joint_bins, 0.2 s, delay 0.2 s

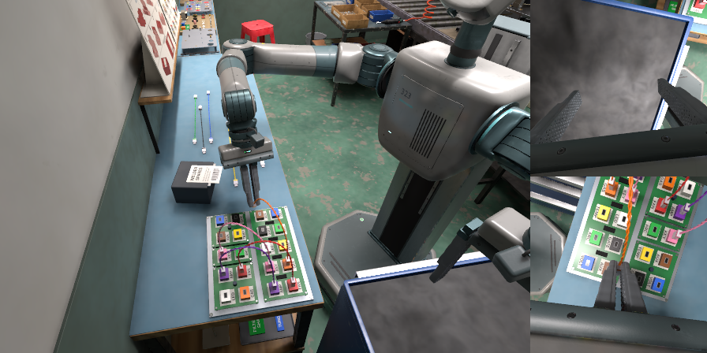R joints 92 38 -86 109 -84 75 -10, 586 -81 901, 6 33 -94, 99 -16 0, 8. L joints 128 68 -101 117 -66 106 -130, 453 400 1063, 0 0 -100, 0 -100 0, 128. Torso joints 591. Base. Camera 805 403 1509, -33 -63 -70, -88 47 -1

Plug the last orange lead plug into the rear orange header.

123 135 136 134 121 106 132 0 128 128 128 128 128 128 128 255 128 128 128 128
